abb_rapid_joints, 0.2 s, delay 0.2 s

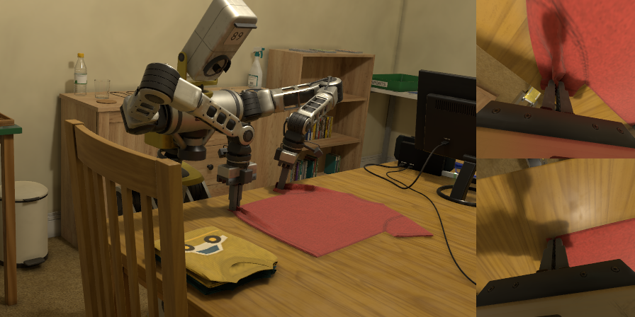R joints 121 25 -123 123 -75 60 -95, 330 -82 764, 0 0 -100, -2 100 0, 3. L joints 118 58 -122 138 -77 71 -75, 267 185 765, -14 -9 -99, 54 -84 0, 5. Torso joints 225. Base. Camera 1417 -1162 1302, -69 68 -25, 69 72 8
T_ROB_R: MoveAbsJ [120.9,24.7,-123.2,123.2,-74.8,60.4,-95.0], vmax, fine, tool0;
T_ROB_R: g_MoveTo 3.1;
T_ROB_L: MoveAbsJ [117.6,58.4,-122.2,138.0,-76.7,71.5,-75.2], vmax, fine, tool0;
T_ROB_L: g_MoveTo 5.1;
Set_torso [225.0];
Set_base [0.0,0.0,0.0];

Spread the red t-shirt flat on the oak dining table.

T_ROB_R: MoveAbsJ [120.5,24.3,-123.2,123.1,-75.0,60.1,-94.7], vmax, fine, tool0;
T_ROB_R: g_MoveTo 0.5;
T_ROB_L: MoveAbsJ [117.1,57.8,-122.1,137.5,-76.7,71.0,-75.2], vmax, fine, tool0;
T_ROB_L: g_MoveTo 6.8;
Set_base [-0.1,0.0,0.0];
